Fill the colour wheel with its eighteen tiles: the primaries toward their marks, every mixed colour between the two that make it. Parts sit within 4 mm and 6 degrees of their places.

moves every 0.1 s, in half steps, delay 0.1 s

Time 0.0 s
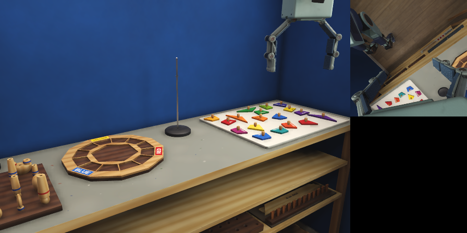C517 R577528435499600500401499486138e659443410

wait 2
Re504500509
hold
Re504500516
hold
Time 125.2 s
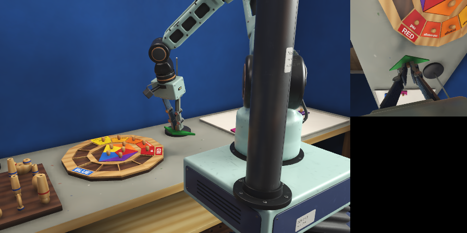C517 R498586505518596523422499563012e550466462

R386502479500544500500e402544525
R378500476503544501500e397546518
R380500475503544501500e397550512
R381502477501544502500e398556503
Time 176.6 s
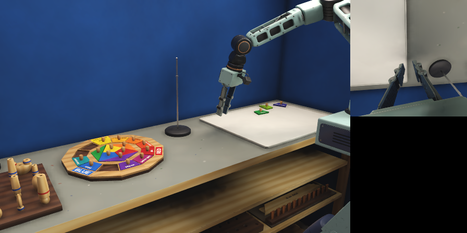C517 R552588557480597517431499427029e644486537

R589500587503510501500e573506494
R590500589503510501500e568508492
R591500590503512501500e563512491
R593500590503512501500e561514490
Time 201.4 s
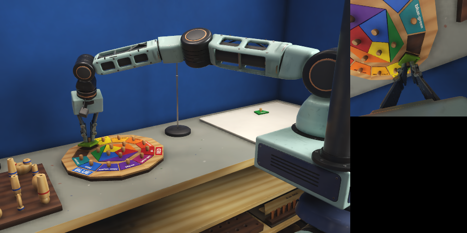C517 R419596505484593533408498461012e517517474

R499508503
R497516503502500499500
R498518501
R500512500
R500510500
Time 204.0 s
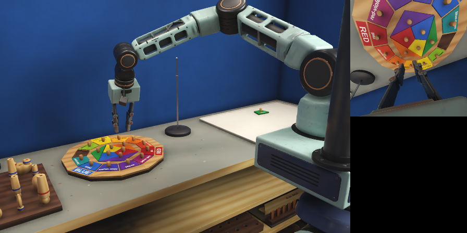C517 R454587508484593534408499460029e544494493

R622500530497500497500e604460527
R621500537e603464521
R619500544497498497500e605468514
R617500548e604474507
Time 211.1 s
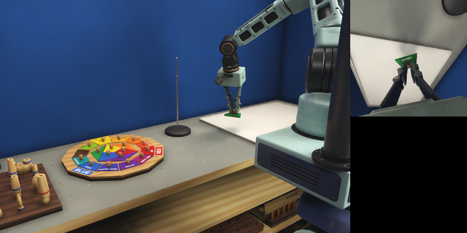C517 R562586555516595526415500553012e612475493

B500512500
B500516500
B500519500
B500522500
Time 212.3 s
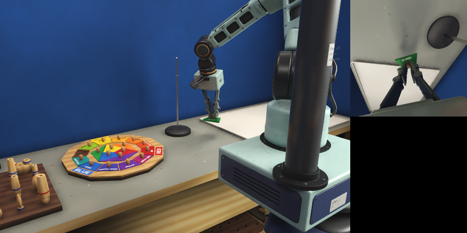C517 R536586539516595526415500552012e586475477

B500538500
B500538500
B500538500
B500537500
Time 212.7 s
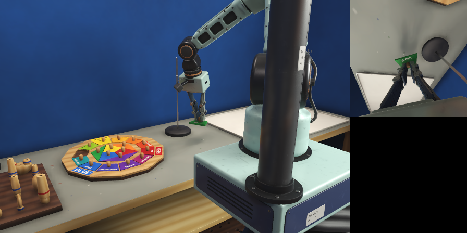C517 R521586530516595526415500552012e571475468

B500536500
B500534500
R500500500 B500533500
B501531500
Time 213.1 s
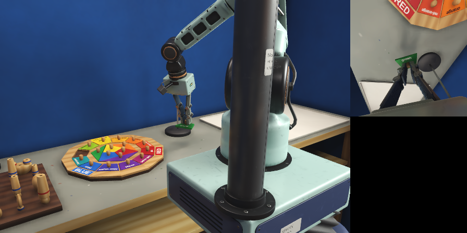C517 R508586521516595526415500552012e558475459

B501529500
B500526500
B500524500
B500521500
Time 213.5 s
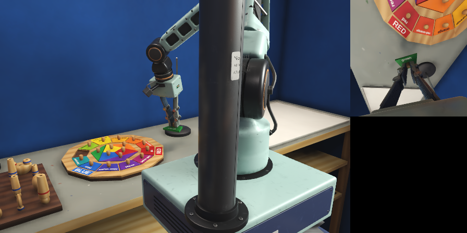C517 R497586514516595526415500552012e547475452

B500517500
B500513500
B500510500
B500507500
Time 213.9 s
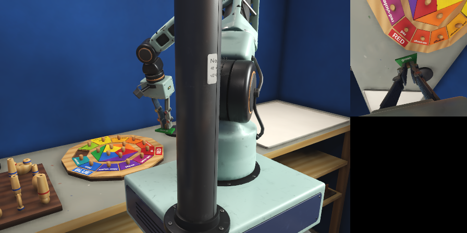C517 R490586510516595526415500552012e540475448

hold
hold
hold
hold
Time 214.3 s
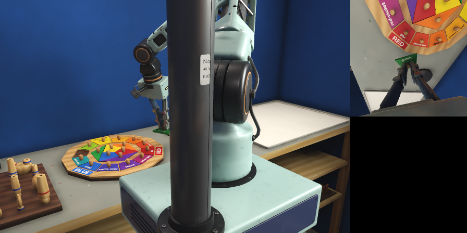C517 R489586509516595526415500552012e539475447

hold
R488500496500506500500
R474500493500516500500
R448500489500528500500
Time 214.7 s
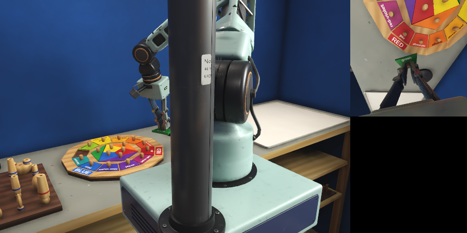C517 R488586508516595526416500554012e538475447

R424500483500538500500e431516526
R400500476499542498500e413526529
R385502473500544500500e398532526
R380502471502544499500e394534520
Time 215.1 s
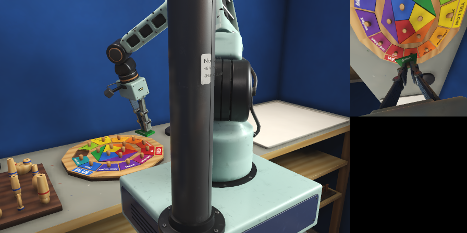C517 R472586505522595520433500574012e523478452

R382500470502544499500e393538513
R380500471503546501500e393546507
R383504472501544502500
R385508473501544502500
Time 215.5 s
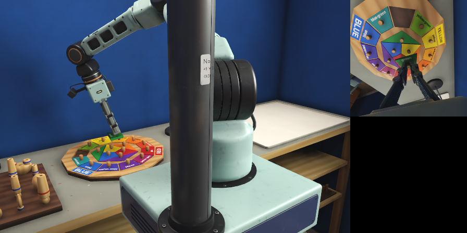C517 R442586497529595511467500594012e499487456

R391514475503540501500
R410524480502532499500e413564483
R433532484502522499500e434560486
R460532492501514502500
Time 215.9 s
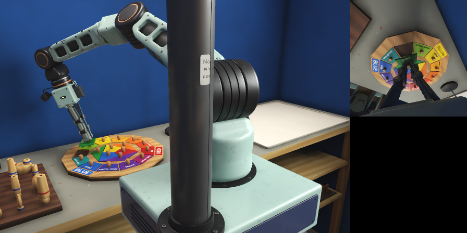C517 R420591492531595502494500600012e476501452

R480524498
R491518499501502502500
R496514500
R500508500
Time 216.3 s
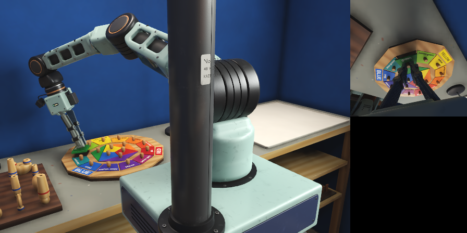C517 R416596491530595501499499600012e470508451

hold
hold
hold
R496506502
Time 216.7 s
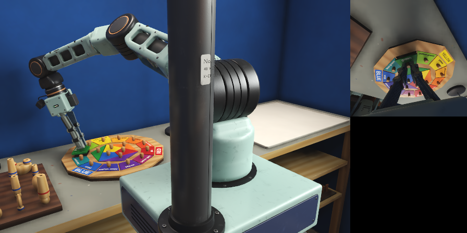C517 R416596491530595501499499600012e470508451

R496512502
R498516501499500498500
R498514501
R500512500
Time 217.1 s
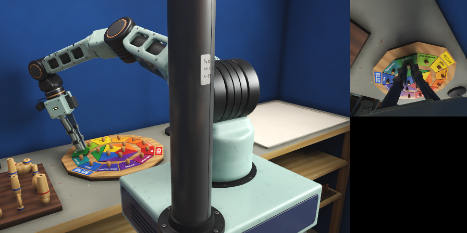C517 R415598491531595501499499600012e469510451

R500508500
hold
hold
hold
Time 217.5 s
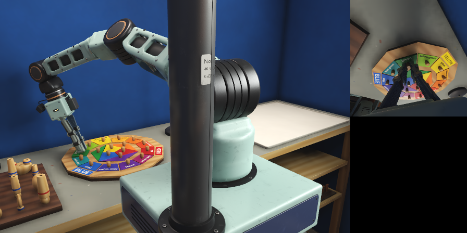C517 R416600491531595501499500600012e468511451

hold
R498498501
hold
R498500501
R497502499
R497504499
hold
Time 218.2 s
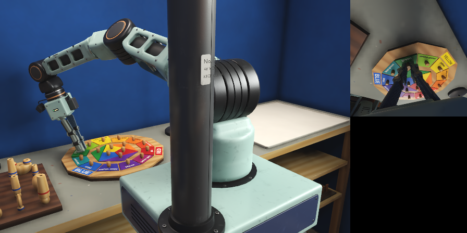C517 R415600492531595501499499600012e468511451

hold
R500502500
R502498499
hold
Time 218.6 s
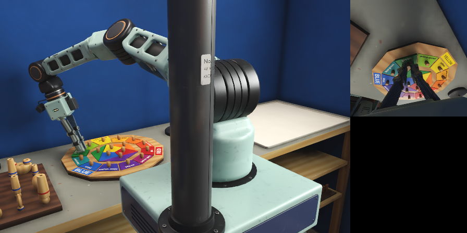C517 R415600491531595501499499600012e468511450

hold
R500502500
R500506500
hold
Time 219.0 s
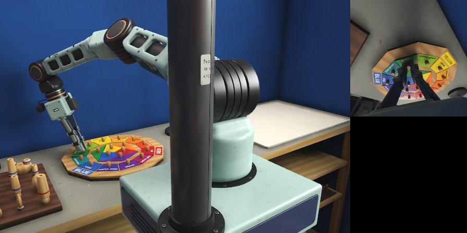C517 R416600491531595501499500600012e469510451

hold
R498496501
R498490501
R498488501
R500490500
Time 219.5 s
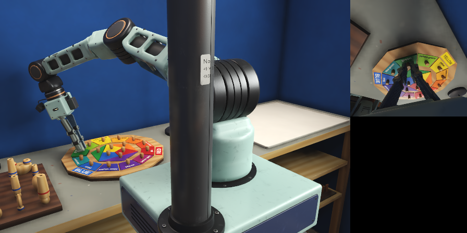C517 R415599491531595501499500600012e468510450

hold
hold
hold
R498502501497504488500
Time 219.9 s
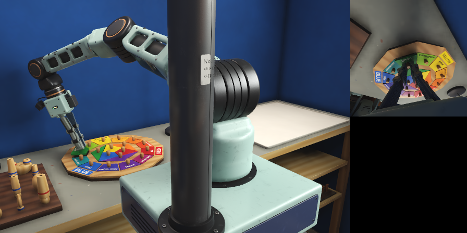C517 R415598491531595501499499600012e468510450

R498502501494506479500
R497504499495504483500
hold
hold
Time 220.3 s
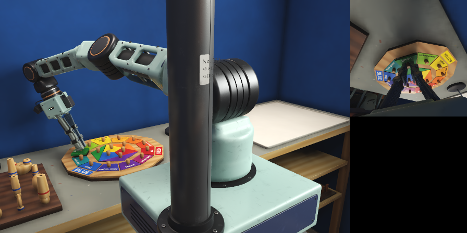C517 R415598492540591496502503600012e458521444

R500500500
hold
R500502500
R500508500501500502500
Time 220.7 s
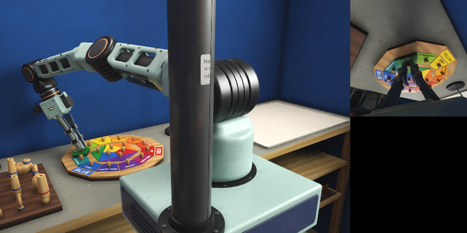C517 R415598492541591497502503600012e458521444

R500512500
R500510500
R500512500
R500512500
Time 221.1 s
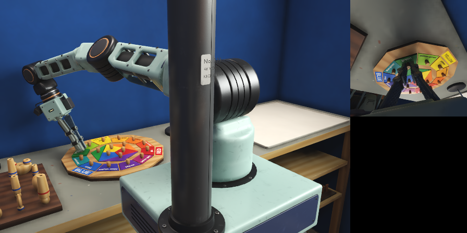C517 R415600492540592497502502600012e458521445

R502506499
hold
R500504500498500501500
hold
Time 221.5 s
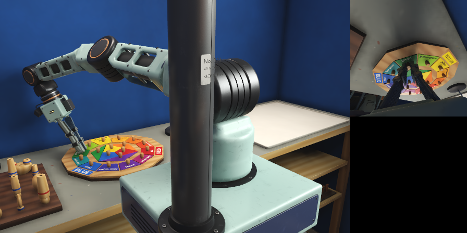C517 R415601492540592497502502600012e459521445

hold
R500500500
hold
hold
hold
R500500500500500500517
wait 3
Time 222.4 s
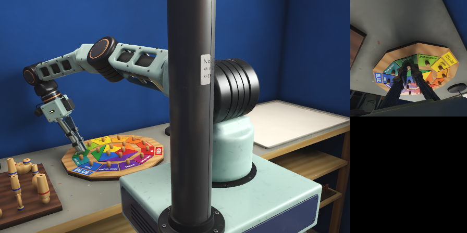C517 R415600492540592497502503600012e459521445

hold
hold
hold
hold
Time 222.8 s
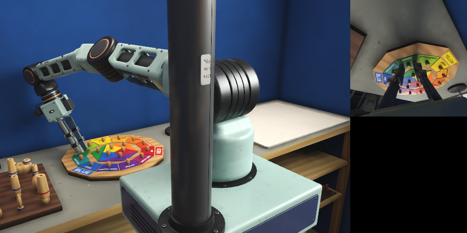C517 R415600492540592497502503600029e459521445

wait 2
R500492500500500506500
R502476499501500513500
R505446496501500519500
R505420491502500525540
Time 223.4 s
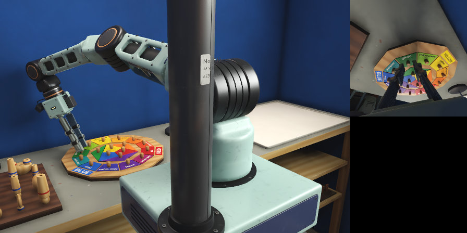C517 R416597491534594498502502600029e463515448

R511396485502500527540e596386519
R519386477501500528540
R524396473500500526540
R525416471500500526540
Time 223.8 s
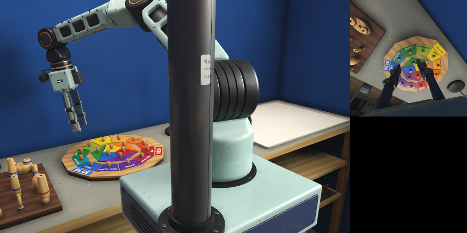C517 R419574487514599500501500600060e484490452

R520444475500500522540e580442489
R516468481500502515540
R507488491499502507540
R501496497498500501529
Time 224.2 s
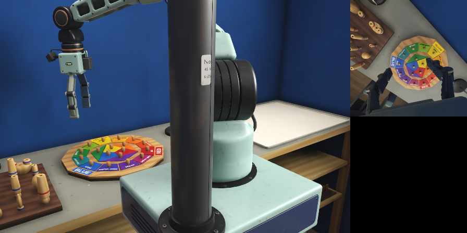C517 R423564482500600501502499600117e501476449

hold
hold
hold
hold
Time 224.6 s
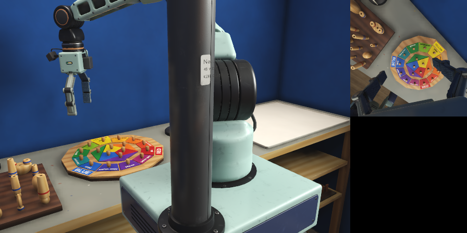C517 R423564482500600500501500600138e501475449

hold
hold
hold
hold
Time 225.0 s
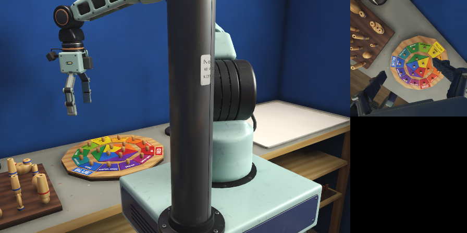C517 R423564482501600500501500600138e501475449

hold
hold
hold
hold
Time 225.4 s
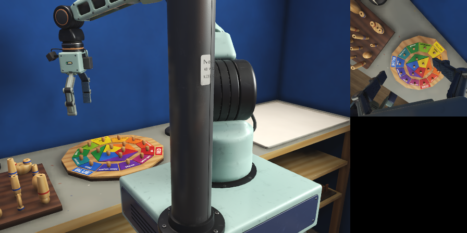C517 R423564482501600500501500600138e501475449

done
